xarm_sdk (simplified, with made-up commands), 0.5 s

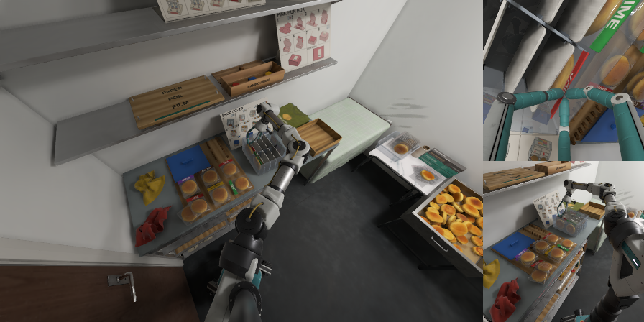R 239 -804 139, 33 29 -90, 57 70 44, 5, tips 0 -7 200, 7 6 198, -8 6 199. Base. Head -68 56. Camera 14 -81 1054, 21 -51 -84, -93 -37 0
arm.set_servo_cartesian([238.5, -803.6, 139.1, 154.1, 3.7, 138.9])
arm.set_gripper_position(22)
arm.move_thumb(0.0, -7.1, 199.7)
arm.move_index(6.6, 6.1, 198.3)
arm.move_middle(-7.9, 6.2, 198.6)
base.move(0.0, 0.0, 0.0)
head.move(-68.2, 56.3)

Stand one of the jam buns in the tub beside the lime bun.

arm.set_servo_cartesian([244.4, -808.6, 137.7, 153.7, 0.4, 132.4])
arm.set_gripper_position(0)
arm.move_thumb(0.0, -3.6, 198.4)
arm.move_index(6.2, 3.8, 197.7)
arm.move_middle(-6.5, 4.0, 198.5)
base.move(0.1, 0.1, 0.0)
head.move(-68.1, 56.3)
